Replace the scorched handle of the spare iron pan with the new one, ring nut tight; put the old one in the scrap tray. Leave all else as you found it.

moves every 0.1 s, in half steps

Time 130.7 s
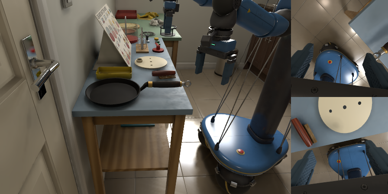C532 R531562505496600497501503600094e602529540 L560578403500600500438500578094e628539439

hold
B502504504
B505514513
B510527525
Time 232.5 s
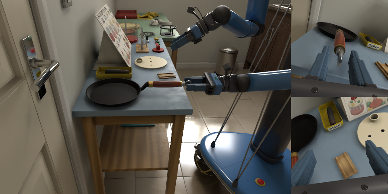C532 R534572473419558506515511598094e643559516 L545598430400500494494481598038e668562401

L500498500599502506500
L500500500607502507500
L500500500609500506500
L500500500609500506500
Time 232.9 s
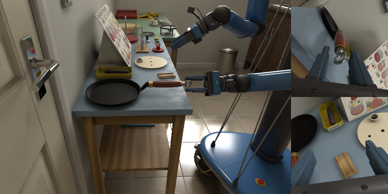C532 R534572473419558506515511598094e643559516 L545598430400499494497417556038e668562401

L500500500609500506500
L500500500609500506500
L500498500610500507500
L500500500609502506500
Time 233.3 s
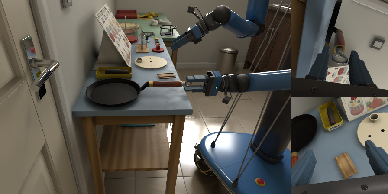C532 R534572473419558506515511598094e643559516 L545597430400499494502403476038e668562401

L500500500609502506500
L502500499609500506500
L500500500609500506462
L500500500609502506500
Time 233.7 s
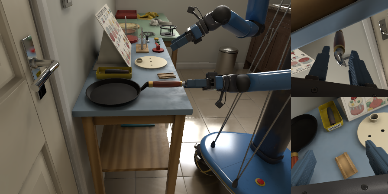C532 R534572473419558506515511598094e643559516 L545598430400499494506453412038e668562401

L500498500602502506500
L500500500564500504500
L500500500521500501500
hold
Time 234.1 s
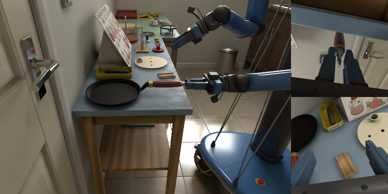C532 R534572473419558506515511598094e643559516 L545598430400499494506500400012e668562401

L500500500500500500500
hold
hold
hold
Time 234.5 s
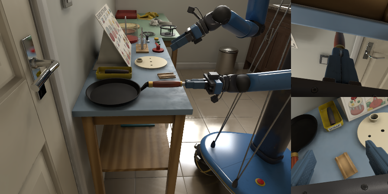C532 R534572473419558506515511598094e643559516 L545598430400499494506500400006e668562401

hold
hold
L500500500453500497500
L500500500408500496500
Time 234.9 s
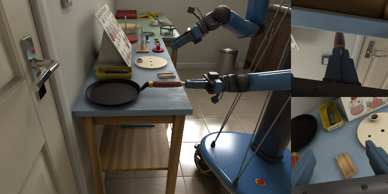C532 R534572473419558506515511598094e643559516 L545598430400500494506486401006e668562401

L500500500394500495500
L500498500391498494500
L500500500391498494500
L500500500391500494500
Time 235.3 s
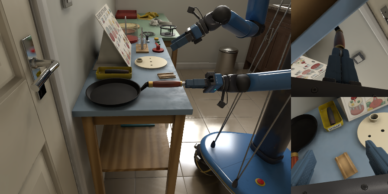C532 R534572473419558506515511598094e643559516 L545598430400500494504418443006e668562401

L500500500391500494500
L500500500391500494500
L500500500391498494500
L500500500391498494500
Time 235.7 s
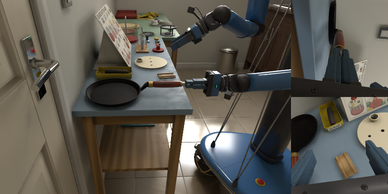C532 R534572473419558506515511598094e643559516 L545598430400500494499403523006e668562401

L500500500391500494500
L500500500390500496500
L500500500390500496500
L500498500394498495532
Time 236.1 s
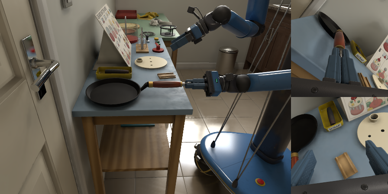C532 R534572473419558506515511598094e643559516 L545598430400499494496443582006e668562401

L500498500412498495500
L500500500441500497500
L500500500490500501500
L500498500538500502500
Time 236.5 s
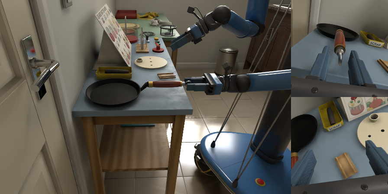C532 R534572473419558506515511598094e643559516 L545598430400500494494491599038e668562401

L500498500576500504500
L500500500599500506500
L500500500607502507500
L500498500609502506500
